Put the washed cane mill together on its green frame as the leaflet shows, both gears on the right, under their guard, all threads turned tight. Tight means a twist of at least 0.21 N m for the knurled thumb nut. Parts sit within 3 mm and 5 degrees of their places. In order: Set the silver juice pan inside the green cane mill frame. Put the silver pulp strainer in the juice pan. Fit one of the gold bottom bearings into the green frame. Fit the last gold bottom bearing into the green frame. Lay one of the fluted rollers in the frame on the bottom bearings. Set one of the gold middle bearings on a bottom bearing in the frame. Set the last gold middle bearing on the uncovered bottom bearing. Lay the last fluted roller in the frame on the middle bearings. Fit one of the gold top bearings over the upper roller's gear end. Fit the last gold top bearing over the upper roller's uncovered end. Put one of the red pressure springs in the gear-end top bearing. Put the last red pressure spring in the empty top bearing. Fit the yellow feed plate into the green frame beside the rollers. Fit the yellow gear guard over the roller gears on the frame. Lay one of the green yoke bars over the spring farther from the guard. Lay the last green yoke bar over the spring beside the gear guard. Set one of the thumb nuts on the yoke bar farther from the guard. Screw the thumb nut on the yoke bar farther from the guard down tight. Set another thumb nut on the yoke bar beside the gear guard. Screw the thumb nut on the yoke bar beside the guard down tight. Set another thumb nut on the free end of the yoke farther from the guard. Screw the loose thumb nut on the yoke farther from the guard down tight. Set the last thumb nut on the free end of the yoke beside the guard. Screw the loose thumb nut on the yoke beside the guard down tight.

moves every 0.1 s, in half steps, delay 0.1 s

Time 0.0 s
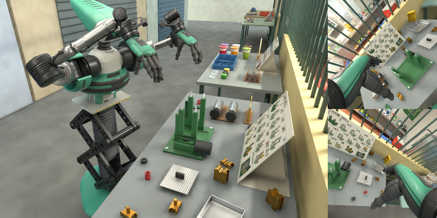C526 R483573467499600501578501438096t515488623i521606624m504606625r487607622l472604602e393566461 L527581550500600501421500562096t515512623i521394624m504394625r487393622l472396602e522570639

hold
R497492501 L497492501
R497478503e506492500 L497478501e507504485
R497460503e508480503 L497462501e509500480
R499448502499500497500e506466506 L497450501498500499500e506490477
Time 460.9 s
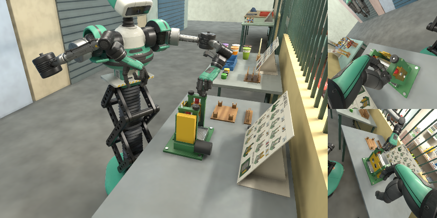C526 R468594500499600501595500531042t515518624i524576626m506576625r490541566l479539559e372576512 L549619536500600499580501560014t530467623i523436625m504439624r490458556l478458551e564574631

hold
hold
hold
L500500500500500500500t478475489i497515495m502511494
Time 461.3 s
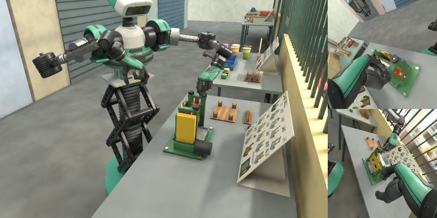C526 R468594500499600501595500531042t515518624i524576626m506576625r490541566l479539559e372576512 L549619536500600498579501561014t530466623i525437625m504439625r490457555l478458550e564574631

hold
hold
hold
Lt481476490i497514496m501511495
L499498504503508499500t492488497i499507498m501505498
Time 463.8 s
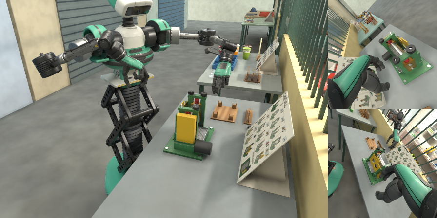C526 R468594500499600501595500531042t515518624i524576626m506576625r490541566l479539559e372576512 L569618539500600500531500595046t515484625i523423626m506423625r490460566l479461559e566572644

L574560518499436497500
L574564518499434497500
L575566516500434500500e499506508
L575568515500436500500e499506496
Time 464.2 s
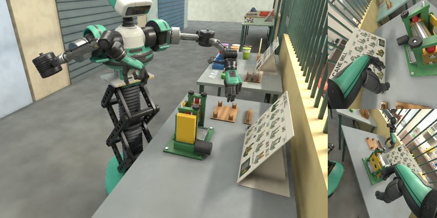C526 R468594500499600501595500531042t515518624i524576626m506576625r490541566l479539559e372576512 L583629543500600500489500599046t515484625i523423626m506423625r490460566l479461559e566574648

L574568512499436497500
L571570509499436497500
L568570504501434498500
L566566497501434498500
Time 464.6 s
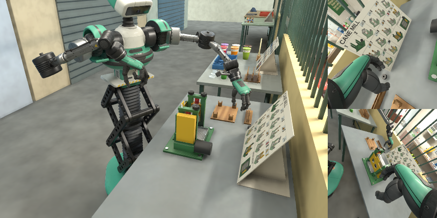C526 R468594500499600501595500531042t515518624i524576626m506576625r490541566l479539559e372576512 L601646546500600500440500580046t515484625i523423626m506423625r490460566l479461559e565578643

L563562489501438498500
L556554483501442498500
L540540482501454498500
L523524487499470496500
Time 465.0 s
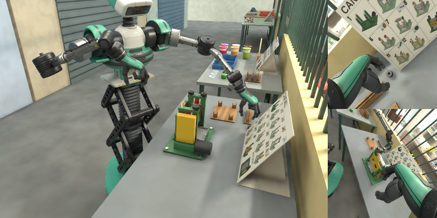C526 R468594500499600501595500531042t515518624i524576626m506576625r490541566l479539559e372576512 L613657544499600500413499550046t515484625i523423626m506423625r490460566l479461559e563583632

L513512494501484496500
hold
L501500498500498500500
hold
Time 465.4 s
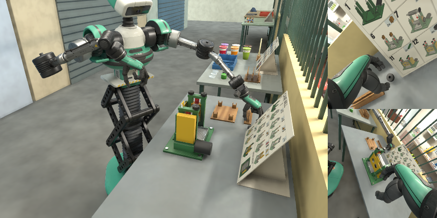C526 R468594500499600501595500531042t515518624i524576626m506576625r490541566l479539559e372576512 L617661542500600500407500537046t515484625i523423626m506423625r490460566l479461559e561586625

hold
L500500500
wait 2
L500514500e499500491
L498530499
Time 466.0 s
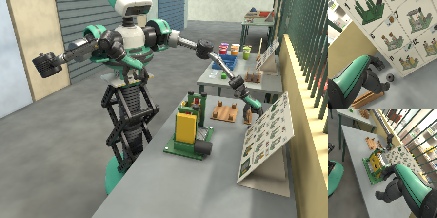C526 R468594500499600501595500531042t515518624i524576626m506576625r490541566l479539559e372576512 L617662542500600500407500536046t515484625i523423626m506423625r490460566l479461559e561586624

L499536497
L501536498
L500532500
L497526501501498498500
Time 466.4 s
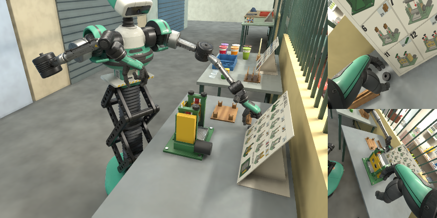C526 R468594500499600501595500531042t515518624i524576626m506576625r490541566l479539559e372576512 L617669541500600500407500536046t515484625i523423626m506423625r490460566l479461559e559589622

L499516502
hold
hold
Lt500497500i500503500m500503500
Lt500494500i500505500m500505500
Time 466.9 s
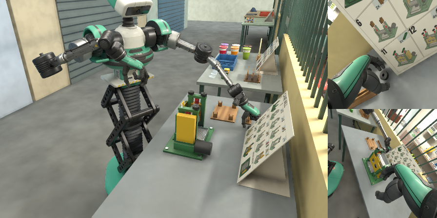C526 R468594500499600501595500531042t515518624i524576626m506576625r490541566l479539559e372576512 L617672542501600501406501535046t515484625i523423626m506423625r490460566l479461559e558591620

Li500505500m500505500
Lt500495500i500505500m500505500
Lt500495500i500505500m500505500
Lt500495500i500505500m500505500
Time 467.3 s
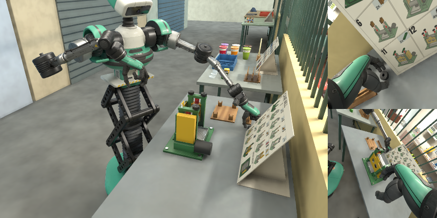C526 R468594500499600501595500531042t515518624i524576626m506576625r490541566l479539559e372576512 L617672542501600501406501535032t515477625i523430626m506430625r490460566l479461559e558591621

Lt500495500i500505500m500505500
Lt500495500i500505500m500505500
Lt500499500i500506500m500502500
Lt500496499i500502499
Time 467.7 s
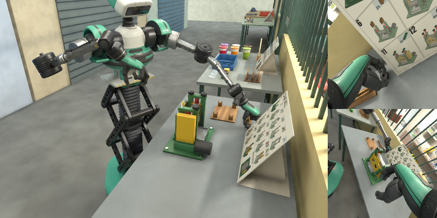C526 R468594500499600501595500531042t515518624i524576626m506576625r490541566l479539559e372576512 L617671542501600501406501535024t515474625i524435626m506434626r490460566l479461559e558591621

Lt500490497i500503498m500503498r500500498l500500499
Lt501484496i499505498m500506498r500500497l501500497
Lt501487497m500505498
Lt501488497i499507499m500506498r500500497l501499497
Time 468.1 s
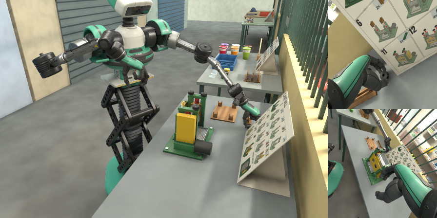C526 R468594500499600501595500531042t515518624i524576626m506576625r490541566l479539559e372576512 L617672542501600501406501535022t515471624i524434625m506434625r490460564l479461557e558591621

Li499507498r500500497l501499497
Lt501488497
Li499507498r500500497l500500498
L498496499t502487496l500500498
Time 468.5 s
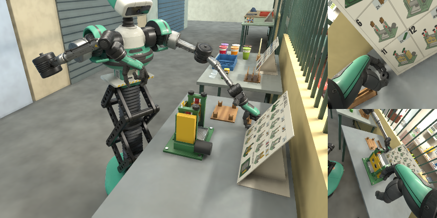C526 R468594500499600501595500531042t515518624i524576626m506576625r490541566l479539559e372576512 L617672542501600501406501535022t515472624i524434625m506434625r490460561l479460554e558591621

L498482499m500507497r500499497
L495466503500502500500t502486496i499508498l500499498
L476452509500508500500r500499498
L454442516500514500500
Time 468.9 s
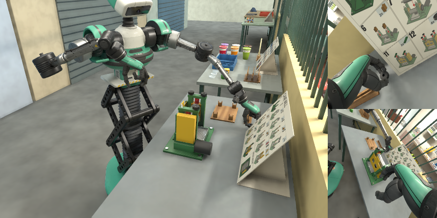C526 R468594500499600501595500531042t515518624i524576626m506576625r490541566l479539559e372576512 L616667542501600501407501537022t516472624i524434625m507435625r490459558l479460552e559589622

L437432513499520502500e525458563
L427428503501522503500t501486496r499499499l500499499
L423424489501524503500
L423426478501524503500
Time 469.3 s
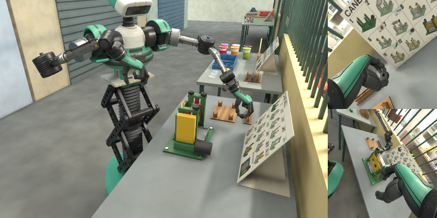C526 R468594500499600501595500531042t515518624i524576626m506576625r490541566l479539559e372576512 L602652543501600500413501549022t516472624i524435625m507435625r490459557l478459551e564581635

L423426472502524501500r500498499
L422428468502526501500
L422430463499526502500e502472488
L421434459499524502500e500472481
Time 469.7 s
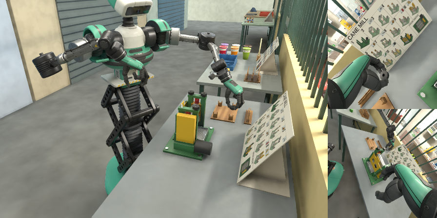C526 R468594500499600501595500531042t515518624i524576626m506576625r490541566l479539559e372576512 L584635536501600500425501566022t516472624i524435625m507435625r490457556l478458550e565574637

L422436457502524501500e497476472
L420438454502526501500e495478465
L420442454500526500500
L418446454499526502500
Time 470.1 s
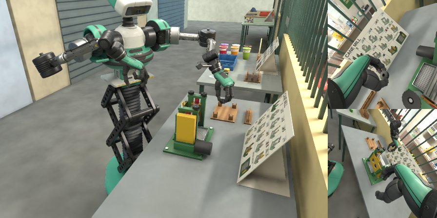C526 R467594500499600501595500531042t515518624i524576626m506576625r490541566l479539559e372577512 L567622527502600501439500579022t516472624i524435625m507435625r490457556l478458550e564570630

L417446451499526502500
L413454452500526500500
L410460453500526500500e480480445
L408466454500528500500e478480446
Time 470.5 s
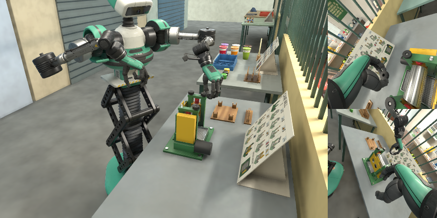C526 R468594500499600501595500531042t515518624i524576626m506576625r490541566l479539559e372576512 L548612516502600501455500589022t516472624i524435625m507435625r490457556l478458550e561566620

L403474455499528502500e477488450
L402484459499528502500e473496447
L406498466500528500500e473500453
L415508476500524500500e477504461
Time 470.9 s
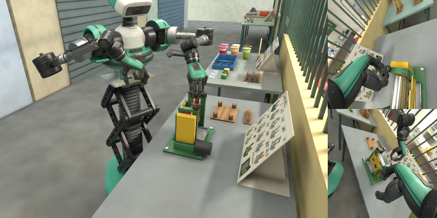C526 R467594500499600501595500531042t515518624i524576626m506576625r490541566l479539559e372576512 L528609507501600501475500597022t516472624i524435625m507435625r490457556l478458550e556565608

L439516486499516502500
L466524495499510502500
L486514497
hold
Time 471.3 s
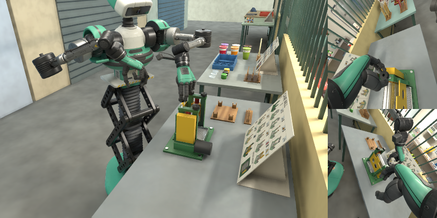C526 R467594500499600501595500531042t515518624i524576626m506576625r490541566l479539559e372577512 L519613505501600500484500599022t516472624i524435625m507435625r490457556l478458550e554567605

L500502500
L498500499
hold
hold
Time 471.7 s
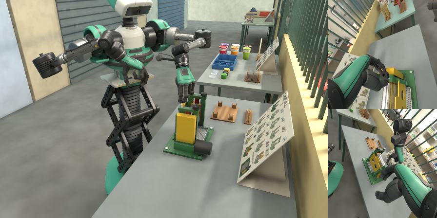C526 R468594500499600501595500531042t515518624i524576626m506576625r490541566l479539559e372577512 L519613505501600500483500599022t516472624i524435625m507435625r490457556l478458550e554567605

hold
L501502503
L503506503
L503510503497500501500
L501512503497506501500
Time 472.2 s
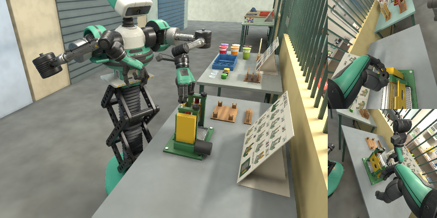C526 R468594500499600501595500531042t515518624i524576626m506576625r490541566l479539559e372577512 L519614505501600500483500599022t516472624i524435625m507435625r490457556l478458550e554567605

L499512502500514500500
L500510500500518500500
L500510500500518500500
L500510500500518500500
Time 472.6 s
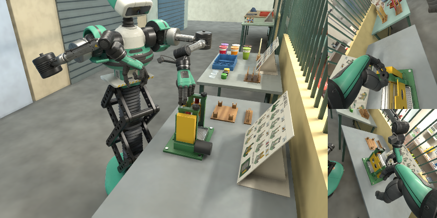C526 R468594500499600501595500531042t515518624i524576626m506576625r490541566l479539559e372577512 L519616505500600499493501600022t516472624i524435625m507435625r490457556l478458550e555569606

L500506500500512500500
L500502500500506500500
hold
hold
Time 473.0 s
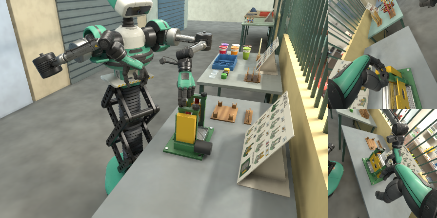C526 R468594500499600501595500531042t515518624i524576626m506576625r490541566l479539559e372577512 L519618505500600500501500600022t516472624i524435625m507435625r490457556l478458550e555570607

L499500496t501489498i499506499m500504499
L499500491t500496500i500502500m500501500
L499500489t500500499i500499500m500499500
L500502487502502501500t500499499i500497500m500497500
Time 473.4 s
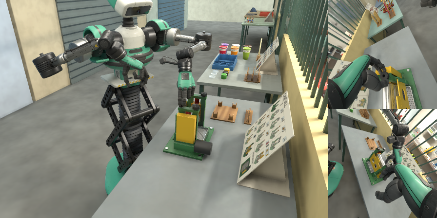C526 R468594501499600501595500531042t515518624i524576626m506576625r490541566l479539559e372577512 L519618505500600500501500600025t515476625i524436625m507436625r490457556l478458550e554570606

L500504487503502499500t500499499i500496500m500497500
L500502487t500498499i500496500m500497500
L502502488t500499499i500494500m500494500r500501501l500501501
L501502490t500504499i500489500m500489500r500500503l501503503
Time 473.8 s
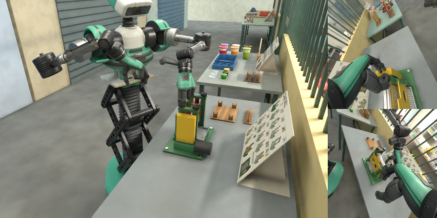C526 R467594501499600501595500531042t515518624i524576626m506576625r490541566l479539559e372577512 L519618503501600501502499600036t515482625i524432625m507432625r490457556l478458550e553570604

L501502492t500509499i500485500m500484500r500501504l500501504
L502502494t500508500m500488501r500502507l500501503
L501502496t500506500l500500506
Lt500502500r500500503
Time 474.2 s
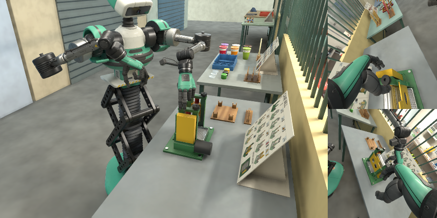C526 R468594500499600501595500531042t515518624i524576626m506576625r490541566l479539559e372577512 L519618501501600501502499600062t515493624i524416625m507416625r490459563l478461555e553571603

Lt500499500r500500502
Lt500498500r500500502
Ll501500501
Lr500501501
L503500499
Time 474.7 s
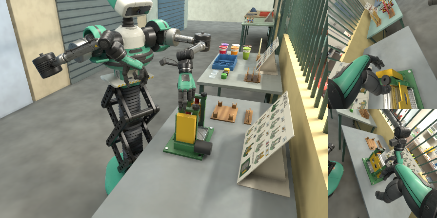C526 R468594500499600501595500531042t515518624i524576626m506576625r490541566l479539559e372577512 L519618501501600501502499600061t515491624i524416625m507416626r490459566l479461560e553571603

L515498488
L525498477
L519498468e484494480
L504500463t499495500
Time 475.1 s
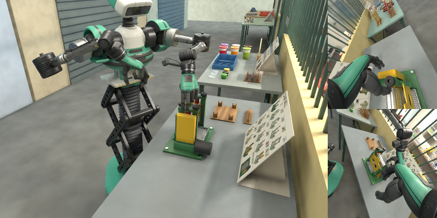C526 R468594501499600501595500531042t515518624i524576626m506576625r490541566l479539559e372576512 L523618497500600501502499600065t515496624i524416625m507416626r490460566l479461560e551571601

L484500467
L465500478t502492501
L453500495t506491501
L449500513500500500500t512493502
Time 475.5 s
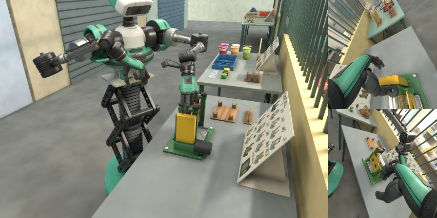C526 R468594500499600501595500531042t515518624i524576626m506576625r490541566l479539559e372576512 L520618493501600501502499600058t502488623i524416625m507416626r490460566l479461560e547570597

L460500531t515497502
L478502541t519507502
L513502538t512513501
L535500527t504511500
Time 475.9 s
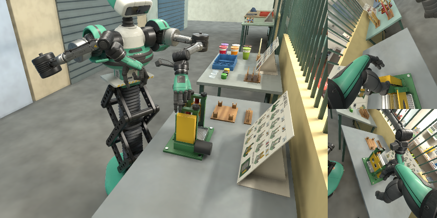C526 R467594500500600501595500531042t515518624i524576626m506576625r490541566l479539559e372576512 L515618498501600501503499600053t519483625i524416625m507416626r490460566l479461560e549570598

L543500504t497506500
L539502485t494504500
L523502470t492500500e489496484
L504500461t491496500
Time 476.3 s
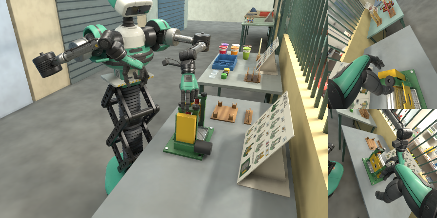C526 R468594501499600501595500531042t515518624i524576626m506576625r490541566l479539559e372576512 L523618499501600501502499600066t520497624i524416625m507416626r490460566l479461560e551571602

L484498467t494492500
L466498476t498490500
L453498495t504489501
L451498513t509491501
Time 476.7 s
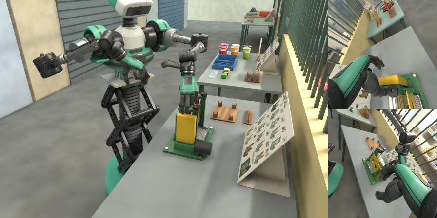C526 R468594500499600501595500531042t515518624i524576626m506576625r490541566l479539559e372577512 L520618493501600501502499600058t501489623i524416625m507416626r490460566l479461560e547570596

L461500529t512496502
L475500538t515504502
L504500539t514515503
L532502532t512522502
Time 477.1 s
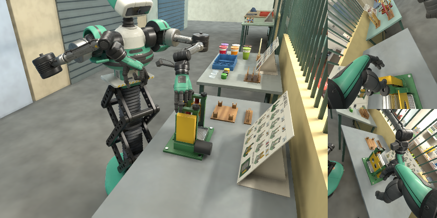C526 R467595500500600501595500531042t515518624i524576626m506576625r490541566l479539559e372577512 L515618497501600501503499600041t514471622i524416625m507416626r490460566l479461560e549570598

L547502511t506523501e513496517
L546504490t499520500
L529502470t494511500
L506502462t493503500
